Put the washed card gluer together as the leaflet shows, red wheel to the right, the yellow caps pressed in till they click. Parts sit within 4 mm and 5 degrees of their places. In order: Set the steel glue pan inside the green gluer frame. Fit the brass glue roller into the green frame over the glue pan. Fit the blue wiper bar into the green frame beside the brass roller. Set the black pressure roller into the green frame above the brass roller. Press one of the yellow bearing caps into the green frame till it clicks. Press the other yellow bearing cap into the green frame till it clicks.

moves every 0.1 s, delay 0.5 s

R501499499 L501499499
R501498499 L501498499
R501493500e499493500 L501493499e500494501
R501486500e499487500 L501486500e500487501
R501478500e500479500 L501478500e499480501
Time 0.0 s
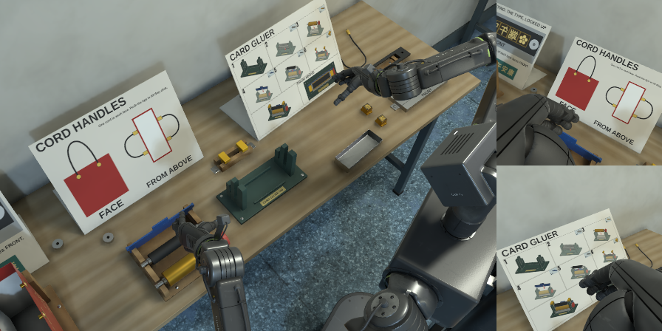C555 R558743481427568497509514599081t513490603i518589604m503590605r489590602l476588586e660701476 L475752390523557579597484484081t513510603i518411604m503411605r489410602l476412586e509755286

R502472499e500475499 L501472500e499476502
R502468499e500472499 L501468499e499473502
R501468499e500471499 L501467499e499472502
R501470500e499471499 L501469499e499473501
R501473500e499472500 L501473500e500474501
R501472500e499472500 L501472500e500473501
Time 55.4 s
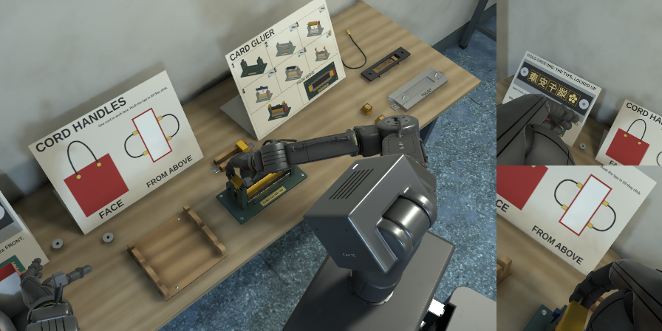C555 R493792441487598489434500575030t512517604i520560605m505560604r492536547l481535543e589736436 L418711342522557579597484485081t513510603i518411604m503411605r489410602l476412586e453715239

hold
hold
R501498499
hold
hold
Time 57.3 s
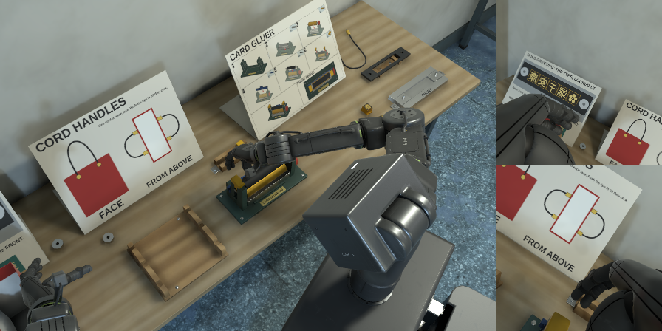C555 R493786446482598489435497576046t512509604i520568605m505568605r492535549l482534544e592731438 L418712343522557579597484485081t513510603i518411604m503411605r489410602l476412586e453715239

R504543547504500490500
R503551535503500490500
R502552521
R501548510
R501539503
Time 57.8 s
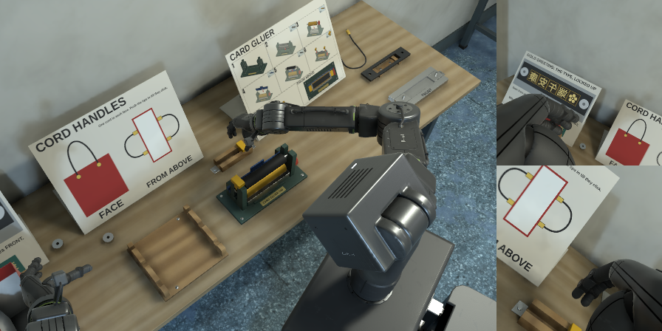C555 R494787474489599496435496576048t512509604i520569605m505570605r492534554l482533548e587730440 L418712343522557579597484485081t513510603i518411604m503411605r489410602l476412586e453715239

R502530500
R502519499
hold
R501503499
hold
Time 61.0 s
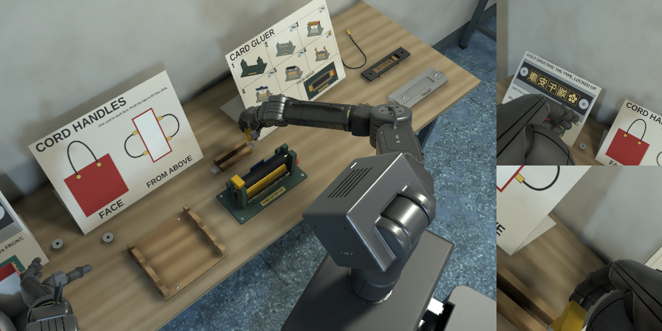C555 R503794486500600500435499576030t512517604i520560606m505560605r492534548l482534544e586730440 L418712343522557579597484484081t513510603i518411604m503411605r489410602l476412586e453715238

R524502482
R514502489
hold
hold
R502500499
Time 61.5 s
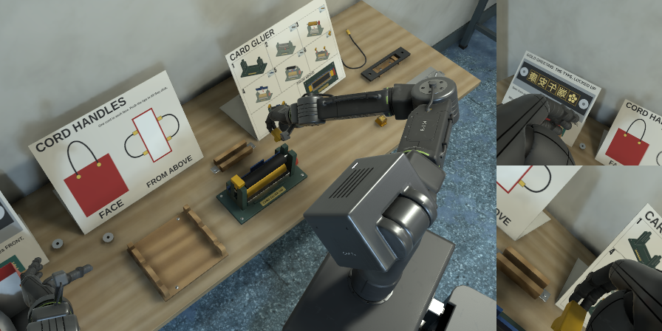C555 R523784476499600501436499577030t512517604i520560606m505560605r491535547l482535543e605708439 L418712343522557579597484484081t513510603i518411604m503411605r489410602l476412586e453715239

hold
hold
R501502500499499500500
R500505500498498500500
R500511500498498501500
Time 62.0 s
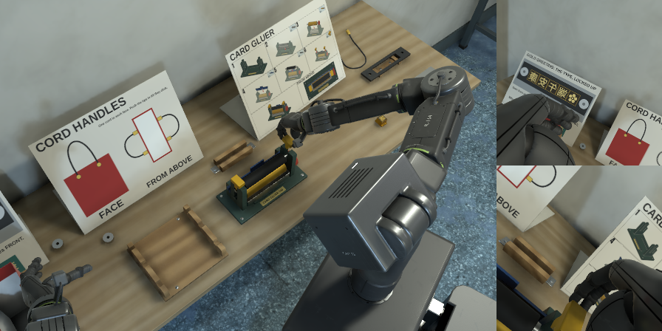C555 R529784471500600500436500577030t512517604i520560606m505560605r491535547l482535543e607701439 L418712343522557579597484485081t513510603i518411604m503411605r489410602l476412586e453715239

R500516500
R501518499
R501518499
R501515499
R501512499
R501510499
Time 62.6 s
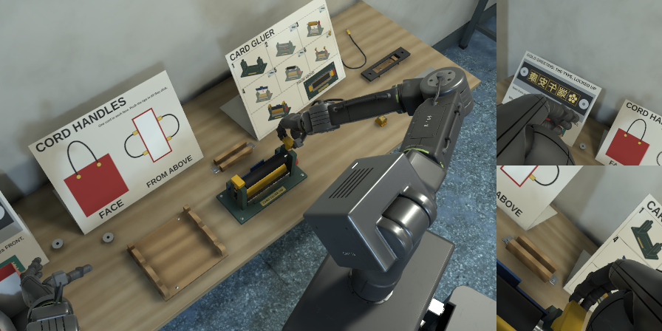C555 R529787471499600498435501576030t512517604i520560606m505560605r491535547l482535543e607704439 L418712343522557579597484485081t513510603i518411604m503411605r489410602l476412586e453715239

R501508499
R501504499
R502501499
R502499499
R502497499
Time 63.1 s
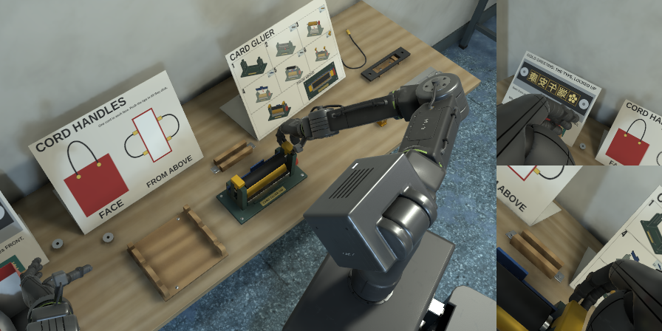C555 R529792471499600499434500575030t512517604i520560606m505560605r491535547l482535543e606707439 L418712342522557579597484485081t513510603i518411604m503411605r489410602l476412586e453715239

hold
hold
R501498499
hold
hold
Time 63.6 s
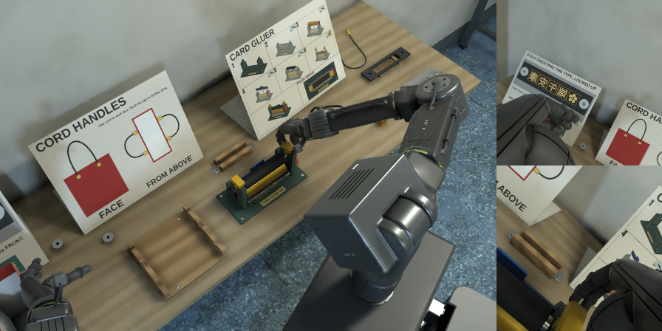C555 R529792471499600498434500575030t511517604i520560606m505560605r491535547l482535543e606707439 L418712343522557579597484485081t513510603i518411604m503411605r489410602l476412586e453715239

R501499499t502521494i499489497m500490496r500501500
R501499499499500499500t501507499i500496499m500496499
Rt500499500i500501500m500501500r500499500
Rt500499500i500501500m500501500r500499500
R502493498501500502500t500499500i500502500m500502500
R503486498503500506500t500498500i500502500m500502500
R506475496504501510500t500495500i500506500m500505500r500500501l500500501
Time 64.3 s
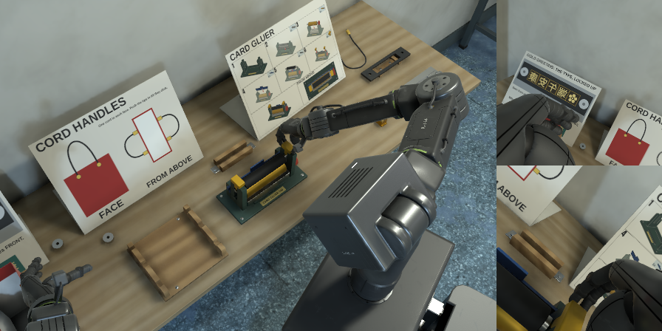C555 R529792471499600498434501575031t512517604i520560606m505560605r491536547l482535543e606707439 L418712343522557579597484485081t513510603i518411604m503411605r489410602l476412586e453715239

R511466492505501514500t500491500i499510500m500509500r500499503l501498502
R520461485503500516500t501489500i499511500m500511500l500499504e517450487
R529461479501498517500t501492500r500499505l500499503e524450479
R535464475498498517500r500500504
R537468474497498515500t500499500r500500503l500500503
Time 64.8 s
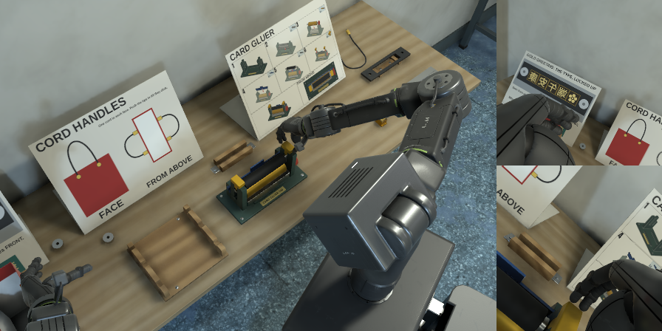C555 R529789471496600499435498576037t512514604i521564606m505564606r492535547l482535543e607705439 L418712343522557579597484485081t513510603i518411604m503411605r489410602l476412586e453715239

R531476478497498512500r500500503
R523484484497499509500r500500502
R513492490l501500501
hold
hold
